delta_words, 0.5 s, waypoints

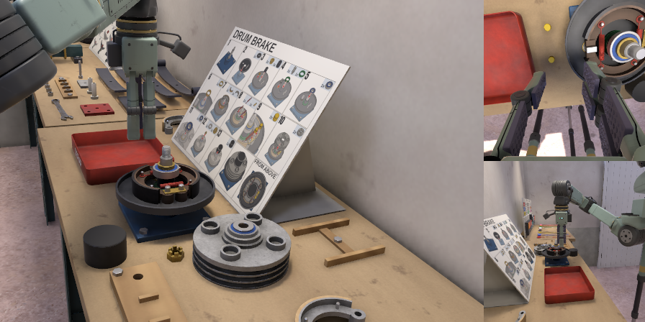R -156 272 781, 1 100 -2, 31 -3 -95, 45. Base. Camera 410, 3 39 92, 100 -7 0

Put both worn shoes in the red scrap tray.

R right 56 up 13 near 70 tipaway 2 ccw 7 tipleft 1 open 62 B500500500
